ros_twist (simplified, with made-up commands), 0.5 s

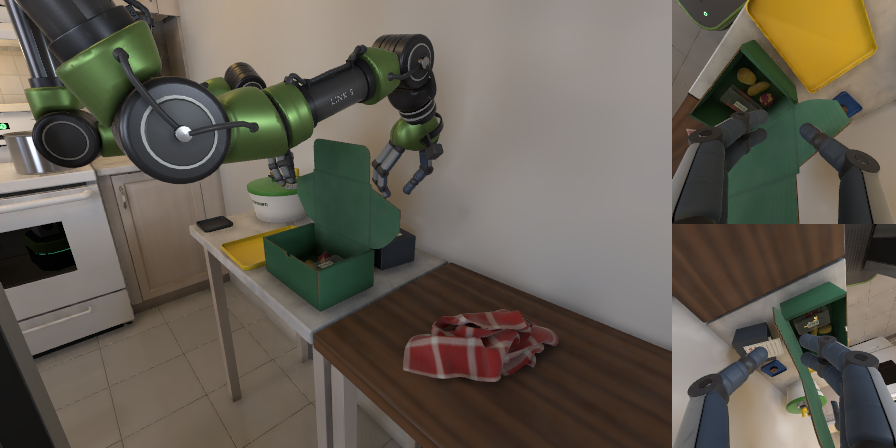R 634 -57 254, -8 33 -94, -99 6 11, 35, tips 0 -27 145, 12 25 147, -12 25 147. L 504 228 231, 23 -15 -96, 55 84 0, 35, tips 0 26 145, 12 -25 146, -12 -26 147. Base. Camera 250 -603 436, 39 85 -36, 91 -42 -2

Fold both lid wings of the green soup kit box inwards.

right_twist: {linear: {x: 0.000, y: 0.001, z: 0.000}, angular: {x: 0.00, y: 0.00, z: 0.00}}
right_gripper: {position: 0.035}
right_thumb: {thumb_x: 0.000, thumb_y: 0.000, thumb_z: 0.000}
right_index: {index_x: 0.000, index_y: 0.000, index_z: 0.000}
right_middle: {middle_x: 0.000, middle_y: 0.000, middle_z: 0.000}
left_twist: {linear: {x: 0.073, y: 0.090, z: 0.031}, angular: {x: -0.18, y: 0.05, z: -0.66}}
left_gripper: {position: 0.035}
left_thumb: {thumb_x: 0.000, thumb_y: 0.000, thumb_z: 0.000}
left_index: {index_x: 0.000, index_y: 0.000, index_z: 0.000}
left_middle: {middle_x: 0.000, middle_y: 0.000, middle_z: 0.000}
cmd_vel: {linear: {x: 0.000, y: 0.000}, angular: {z: 0.000}}
